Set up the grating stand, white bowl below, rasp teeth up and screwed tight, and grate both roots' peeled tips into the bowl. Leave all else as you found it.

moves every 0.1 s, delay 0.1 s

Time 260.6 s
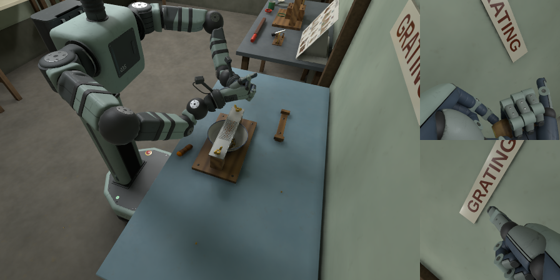C548 R533597414547463580584492446000t555580567i518533550m504531546r490530545e447594349 L530613407469468410405502533009t513476605i513446606m505464562r492466555e504599511

Lt500494498i501506498
Lt501488496i502512496m500500498r500500497
Lt501484495i502515495m500500497
hold
Lm500500497r500500498
Lr500500498
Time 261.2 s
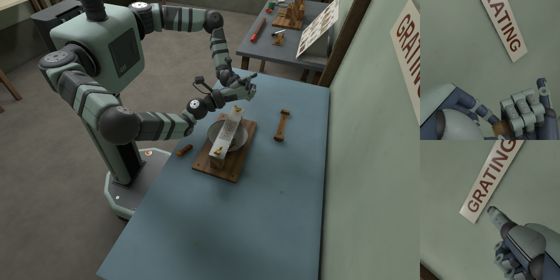C548 R533597414547463580584492446000t555580567i518533550m504531546r490530545e447594349 L530613407469468410405502533007t513475604i513448605m505463559r492466552e505599511

Lm500500497r500500498
hold
Lm500500497r500500498
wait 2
Rt499500500i500501500m500502501r500502501 Lm500499498r500499498
Ri500505517m500504520r500504519
Ri500522533m500521539r499520537
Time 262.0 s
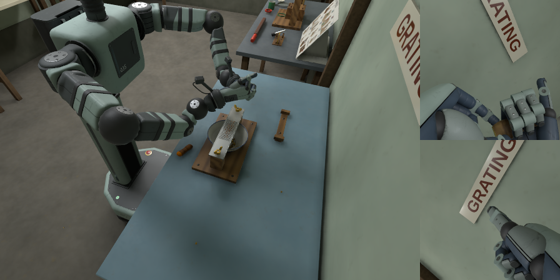C548 R533597414548463580584492446000t555580567i518533550m504531546r490530546e447594349 L530613407469468410405502533007t513475604i513448605m505463554r492466549e505599511

Ri501531533m500539542r498534539
Ri501530521m500534528r498533526 Lt502485495m500500499r499499499
Rm500524511r499518509
Ri500508502m500510503r500508502
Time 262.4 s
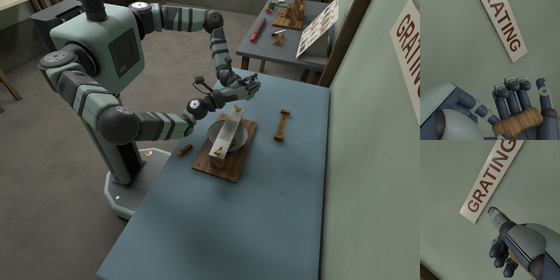C548 R533597414547463580584492446000t554580567i519559586m504561591r489557587e447594349 L530613407468468410405502533007t512475604i513448605m505462553r492465547e504599511

hold
R498501495i500502501
R496504485m500501500
R496507475r500501500
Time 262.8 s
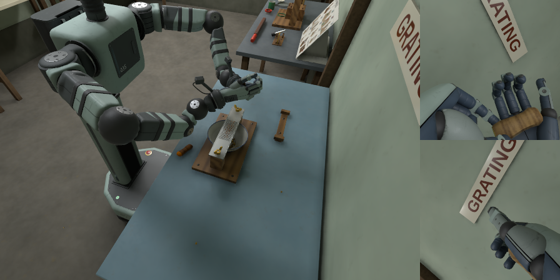C548 R533597414547463580584492447000t554580567i519567588m504570594r489565589e447594349 L530613407468468411405502533007t513475604i513447605m505462552r491464547e504599511

R496509469 Lt500494499
R496510466 Lt500495499i501506498
R497510464 Lt499506503i499495503m500501510r501502509
R498506476 Lt499503502i499498502
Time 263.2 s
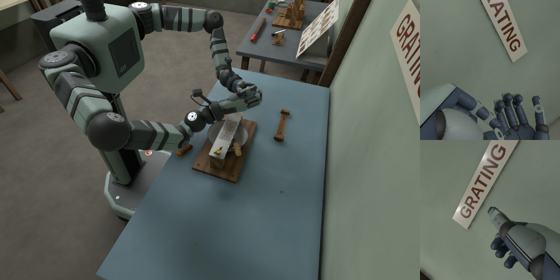C548 R532601402548463580584492446000t554580567i519568588m504571594r489566589e441595344 L530613407469468410405502533000t514465602i514456603m505462552r491464547e505599511

Lt499501502i499500502
Lt500497501i501504500
Lt500496500
R499499501 Lt500498499
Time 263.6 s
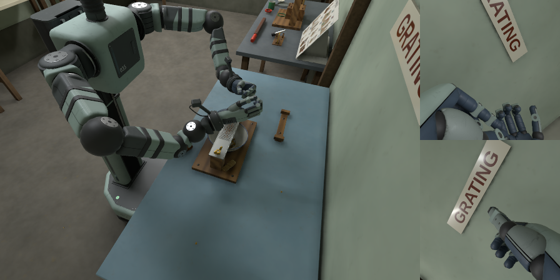C548 R531602395547463580584492446000t554580567i519568588m504571594r489566589e439596342 L530613407469469410405502533000t513468605i514455606m505464562r492466555e505599511

Lt501493497i501508497m500500499r500500499
Lt501488495i502513495m500500497r500500497 B504500500
Lt500492497i501510496 B514500500
Lt500497499i500504499m500500497 B527501501
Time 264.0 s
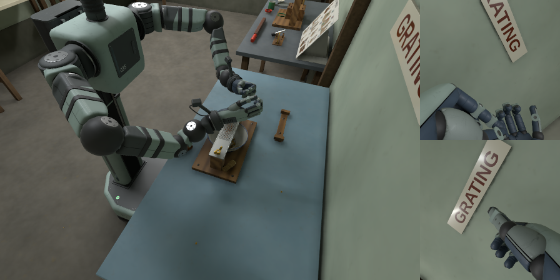C548 R532602395547463580584492446000t554580567i519568588m504571594r489566589e439596342 L531613407468468410405502533000t513465604i515458605m505463560r492466554e505599511

Li500503499m500500497r500500498 B537501501
Lt501497499r500500498 B541501501
B540501501
Li501503499r499499499 B533501501
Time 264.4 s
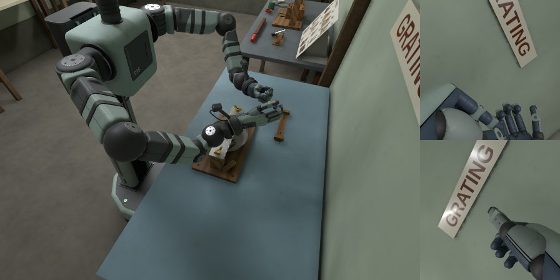C548 R548603390547463580584492446000t554580567i519568588m504571594r489566589e453596338 L547614402469469410405501532000t512467604i515458605m505463557r492466551e518599506

Lt501495499 B522501501
B509501501
Li500502499
Lt500496499i500501500m500500501r500501501
